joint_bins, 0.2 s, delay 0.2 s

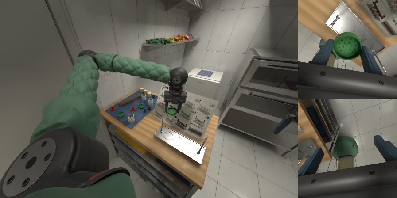R joints 93 53 -81 118 -84 98 -114, 670 -214 1200, 0 0 -100, 0 -100 0, 110. L joints 111 63 -106 134 -82 85 104, 553 258 1152, 0 1 -100, 57 -82 -1, 59. Torso joints 764. Base. Head 42 34. Camera 129 60 1541, 61 55 -57, 67 -74 -1

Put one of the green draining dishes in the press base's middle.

128 128 128 128 128 128 128 255 119 116 123 128 117 119 140 127 129 128 128 128 128 128
